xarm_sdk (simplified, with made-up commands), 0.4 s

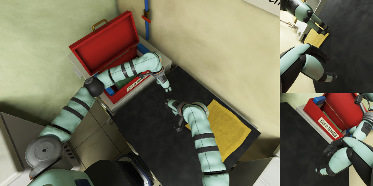R 564 83 987, 3 0 -100, 12 99 1, 38, tips 12 14 105, 18 64 105, 4 65 105. L 625 206 988, 15 16 -98, -6 99 15, 38, tips 12 -14 104, 18 -65 105, 3 -65 105. Base. Camera 322 -23 1693, 24 37 -90, 75 -66 -7
right.set_servo_cartesian([563.9, 82.8, 987.2, 179.5, 1.5, 173.3])
right.set_gripper_position(399)
right.move_thumb(12.4, 14.0, 104.7)
right.move_index(17.6, 64.2, 105.2)
right.move_middle(3.5, 64.7, 105.3)
left.set_servo_cartesian([625.3, 205.9, 988.2, 171.3, 9.3, -177.9])
left.set_gripper_position(397)
left.move_thumb(12.4, -14.5, 104.4)
left.move_index(17.7, -64.7, 105.1)
left.move_middle(3.3, -64.8, 105.1)
base.move(0.0, 0.0, 0.0)

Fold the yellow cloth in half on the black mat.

right.set_servo_cartesian([606.4, 8.8, 977.7, 180.0, 6.1, 177.4])
right.set_gripper_position(402)
right.move_thumb(12.5, 13.8, 104.7)
right.move_index(17.6, 64.2, 105.1)
right.move_middle(3.6, 64.8, 105.2)
left.set_servo_cartesian([594.2, 197.8, 979.1, 177.5, 2.8, -177.9])
left.set_gripper_position(395)
left.move_thumb(12.6, -14.2, 104.5)
left.move_index(17.6, -64.7, 105.1)
left.move_middle(3.3, -64.9, 105.1)
base.move(0.0, 0.1, 0.0)
